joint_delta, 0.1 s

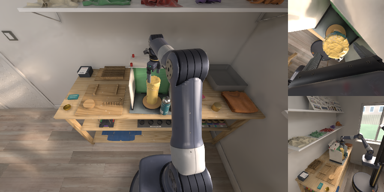R joints -9 44 52 0 85 132, 613 89 313, -1 -1 -100, 84 -54 0, 110. Torso joints 583. Base. Head 0 49. Camera 20 154 786, 66 0 -75, 0 -100 0

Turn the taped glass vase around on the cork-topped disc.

R500501504500495500500 B500500500
